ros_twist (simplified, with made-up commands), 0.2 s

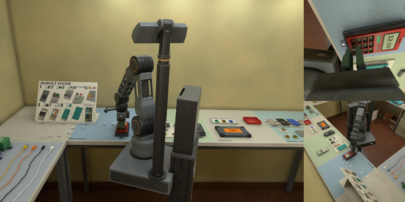R 271 -183 71, 0 0 -100, 32 -95 0, 12. Base. Camera -260 1043 735, 25 -90 -35, -96 -28 4

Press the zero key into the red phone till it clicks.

twist: {linear: {x: -0.001, y: 0.004, z: -0.002}, angular: {x: 0.00, y: 0.00, z: 0.00}}
gripper: {position: 0.000}
cmd_vel: {linear: {x: 0.000, y: 0.000}, angular: {z: 0.00}}
